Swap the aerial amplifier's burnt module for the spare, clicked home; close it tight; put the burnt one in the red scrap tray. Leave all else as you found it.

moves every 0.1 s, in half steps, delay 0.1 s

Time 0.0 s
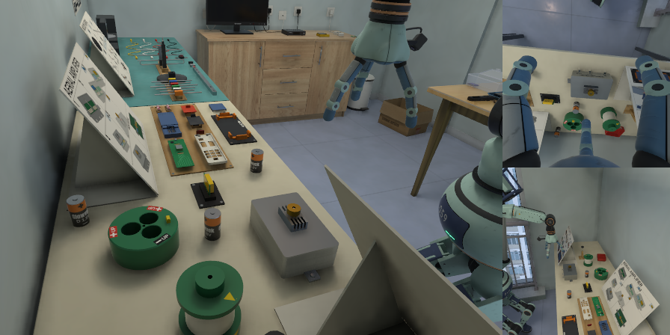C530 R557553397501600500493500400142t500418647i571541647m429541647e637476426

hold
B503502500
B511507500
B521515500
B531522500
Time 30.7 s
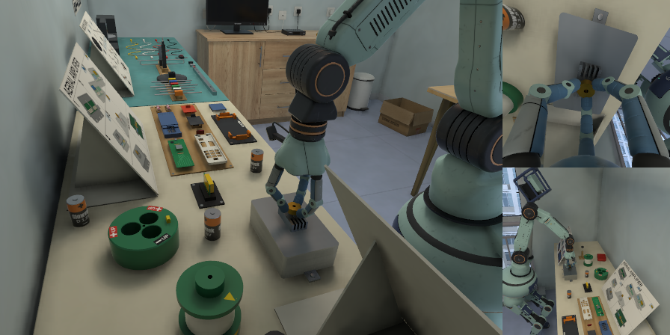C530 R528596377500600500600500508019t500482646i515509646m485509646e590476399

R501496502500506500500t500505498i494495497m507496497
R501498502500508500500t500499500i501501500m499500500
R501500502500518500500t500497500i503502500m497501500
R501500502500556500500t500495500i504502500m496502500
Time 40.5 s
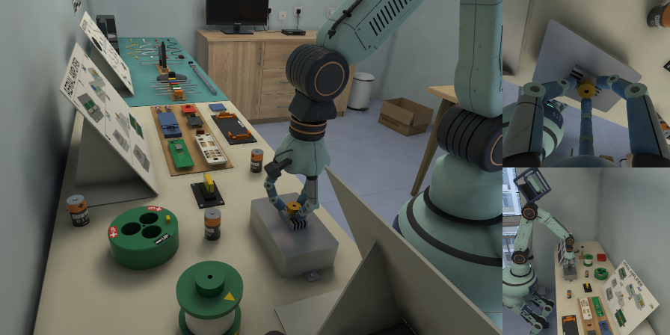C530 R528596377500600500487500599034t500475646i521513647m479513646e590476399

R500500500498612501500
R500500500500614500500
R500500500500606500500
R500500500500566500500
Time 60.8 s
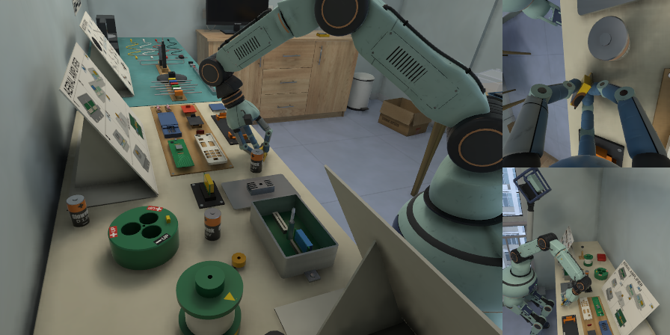C530 R515611461551585487418552521005t500484646i507505643m496505645e549513433

hold
Rt500520489i482488486m518483484
Rt500507497i493496496m506494496
Rt500499500i501500500m499500500
Rt500497500i503502500m497502500
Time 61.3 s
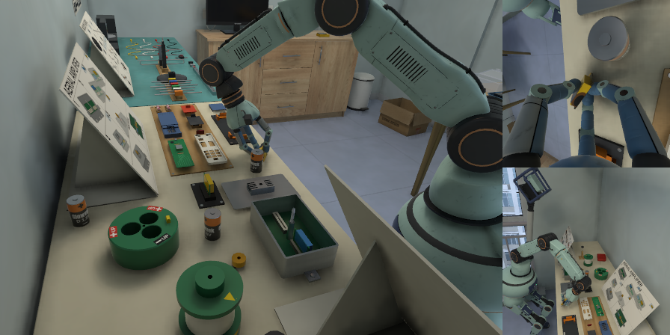C530 R515611461551585487417552521007t500482646i507506644m496505645e549513433

Rt500496500i504502500m496502500
Rt500492499i509504501m487506500
Rt500492500i509504502m486506501
Rt500498500i508504502m489504501
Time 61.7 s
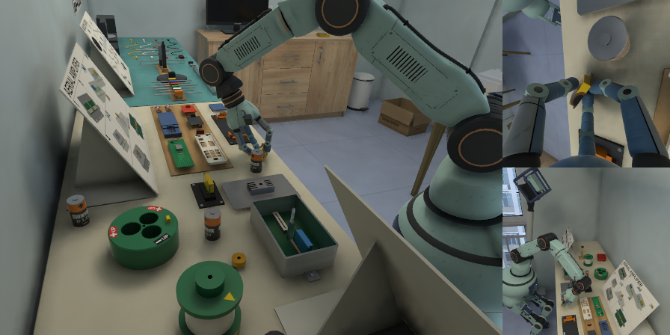C530 R515611461551585487417552521020t500476646i513509644m489509645e549513433

Rt500502501i505502502
R490498503
R481492503t500502500m499500500
R481476503
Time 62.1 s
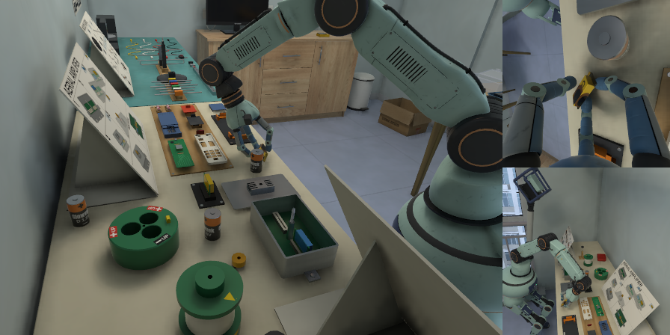C530 R514611462551585487417552521030t500476647i519511646m481512646e548514434

R490456503i501500500
R496426500498496505500
R496404493497490511500
R489414474495486516500
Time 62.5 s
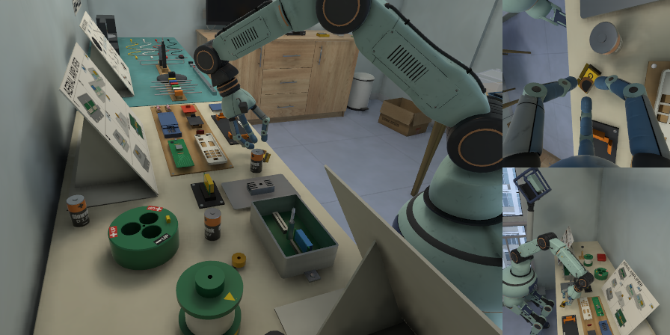C530 R511598462548587488415550519030t500477646i520511646m480512646e552507431

R474438451495482521500
R457464423496474527500
R447488404496468531500
R441496393495464534500
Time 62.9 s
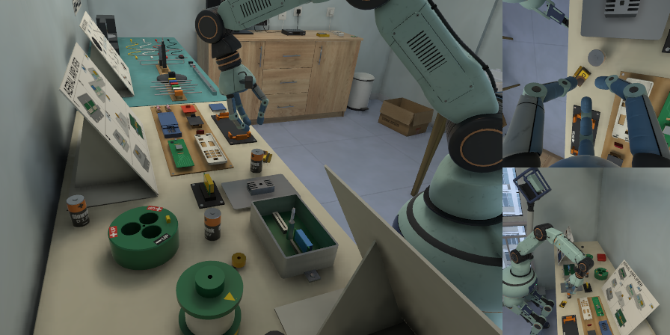C530 R504587449534594492406534502031t500477646i520511646m480512646e559497421

R438498392498464535500
R441500393500466534500
R443504397501468531500
R451518413502476526500
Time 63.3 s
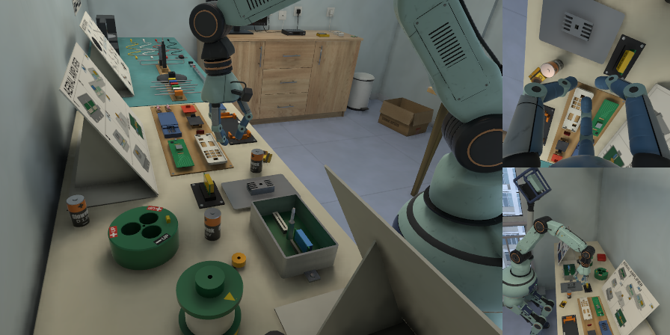C530 R490587425511599498403510476031t500477646i520511646m480512646e563491410

R464536437502484517500
R479544466500490509500
R492542489
R497526499
